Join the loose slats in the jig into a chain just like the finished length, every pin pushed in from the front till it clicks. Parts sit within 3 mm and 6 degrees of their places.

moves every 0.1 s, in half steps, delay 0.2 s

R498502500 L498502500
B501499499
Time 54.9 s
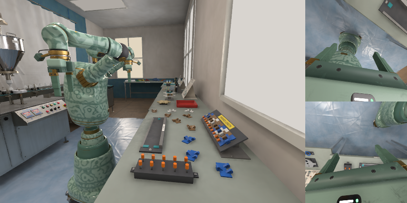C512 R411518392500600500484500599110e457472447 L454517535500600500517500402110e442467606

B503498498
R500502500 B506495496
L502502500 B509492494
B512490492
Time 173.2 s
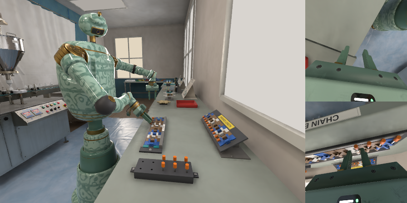C512 R496578473569571490512503599027e445535408 L499560567500600500400500492041e452492620

R510474387432450517500e516422421
R515490378428446520500e509416420
R517496376429446523500e502414425
R517498378429446525500e493420432
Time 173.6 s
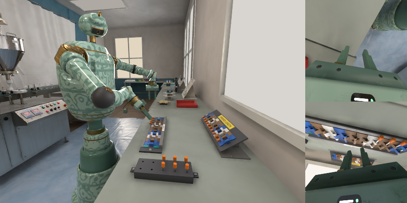C512 R497569454567572482482540590027e448524395 L499560567500600500400500492041e452492620

R517498378432446529500e486424439
R517498378432446531500e481428444
R517496378434446533500e476432451
R515496378435446535500e473438458
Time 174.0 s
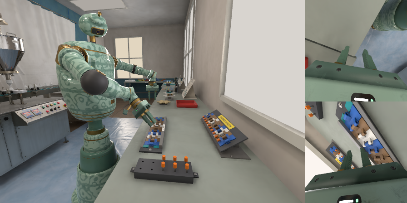C512 R500568428562573471442567547027e447507381 L499560567500600500400500492041e452492620

R515498378435446539500e472444464
R515498380438446540500e473452470
R517496380440446542500e474456474
R515496380440446544500e476462479
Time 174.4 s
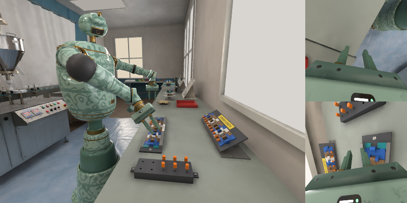C512 R503567402556573460418556488027e442494371 L499560567500600500400500492041e452492620

R515498380442448546500e473478480
R515504388450454542500e477490485
R511518413466468528500
R508524446484484513500
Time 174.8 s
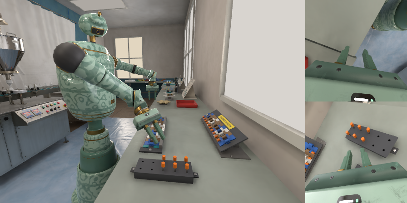C512 R507567377549572450420514442027e436486366 L499561567500600500400500492041e452492620

R502520475
hold
R498502500500500500500
hold
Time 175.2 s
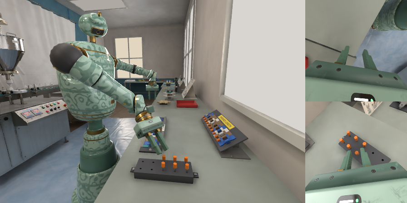C512 R508570367548571448426500433027e434487365 L499560567500600500400500492041e452492620

R500504500
R500514502
R500526500
R500528500e501522504
R498524500e494524501
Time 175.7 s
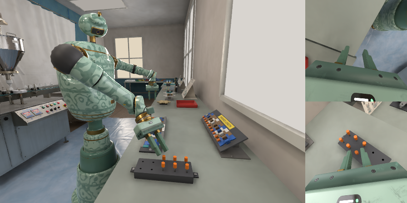C512 R508572367548571448426500433027e435487366 L499560567500600500400500492041e452492620

R498516500
R500512500500500500474
hold
hold
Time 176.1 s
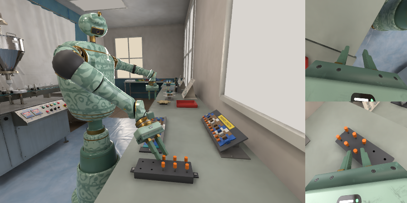C512 R508576367548571448426500433024e435491366 L499560567500600500400500492041e452492620

hold
R498502500
R498490500
R500474500
R500454500
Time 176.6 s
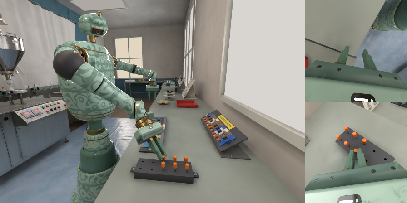C512 R508576367548571448426500433011e435492367 L499560567500600500400500492041e452492620

R499440504502502498500
R492434528509510491500
R485438557520520483500
R477464585535534468500
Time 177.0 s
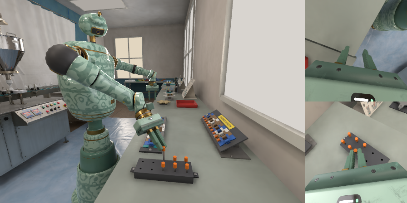C512 R508566368548571448425502434011e432488364 L499560567500600500400500492041e452492620

R474496603550546458500e509514507
R471516612558554454500e520526513
R471520612560554456500e525534518
R471520612562554458500
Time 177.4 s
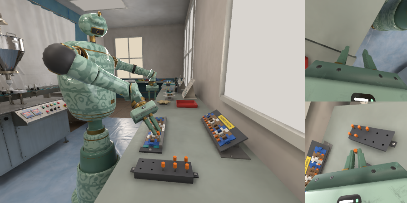C512 R503560386553572455416537461011e430487364 L499560567500600500400500492041e452492620

R471520612565554461500
R471520612565556463500
R471520612567556465500
R471518612568556467500e523566541
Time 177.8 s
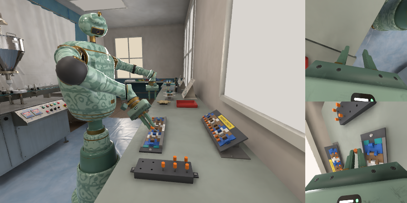C512 R497563410559573465427567517011e435496368 L499560567500600500400500492041e452492620

R471518610568556469500e520570547
R471518612569554473500e513578555
R471518612571554475500e502586561
R471518610573554476500e490590566
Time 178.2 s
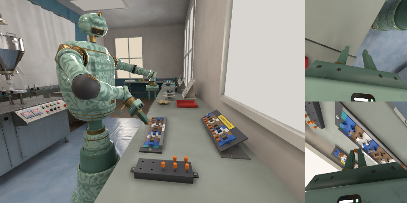C512 R492567433564573475462559571011e440510377 L499560567500600500400500492041e452492620

R473522608572552479500e483588572
R479542598560544484500e481576572
R489558585545534489500e484558567
R498560551525518494500e492530542
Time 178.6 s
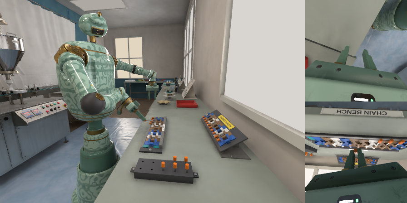C512 R486571456569571486502517599011e439529391 L499560567500600500400500492041e452493620

R505552519e502508514
R506532501
hold
R500502498
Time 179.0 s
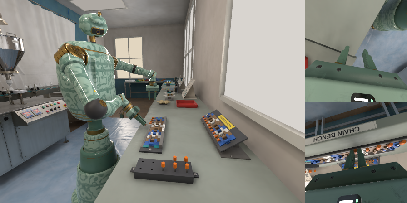C512 R486582466570571489514501599011e437537401 L499560567500600500400500492041e452492620

hold
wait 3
R500502498
hold
hold
